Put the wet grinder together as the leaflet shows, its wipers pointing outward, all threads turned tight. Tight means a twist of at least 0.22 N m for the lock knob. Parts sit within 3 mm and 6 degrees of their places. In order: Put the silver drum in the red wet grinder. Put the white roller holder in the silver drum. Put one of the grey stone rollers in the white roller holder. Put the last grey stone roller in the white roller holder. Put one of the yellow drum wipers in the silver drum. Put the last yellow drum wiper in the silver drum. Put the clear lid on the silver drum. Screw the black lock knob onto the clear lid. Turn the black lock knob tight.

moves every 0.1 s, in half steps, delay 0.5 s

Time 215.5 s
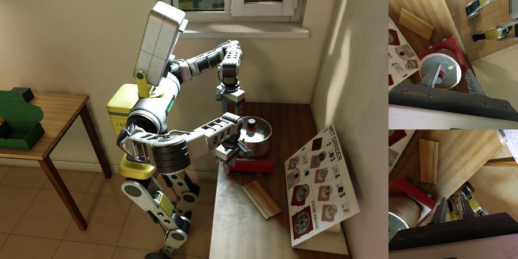C541 R517701427500600500434500425030e474625373 L521683483505600498435505576060e530644554

hold
hold
hold
L500500500
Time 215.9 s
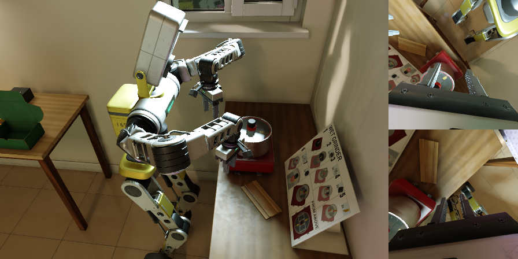C541 R516701427500600500434500425030e474625373 L498675477501600500453501588060e530636538

hold
hold
hold
hold
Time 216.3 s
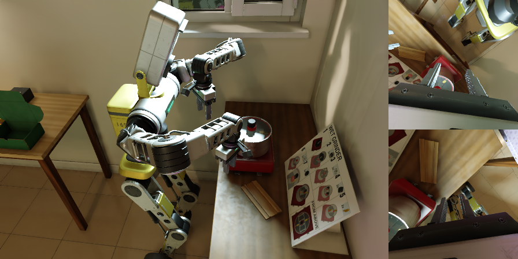C541 R517701427500600500434500425030e474625373 L495674476500600500455500589060e530635537

hold
hold
hold
hold
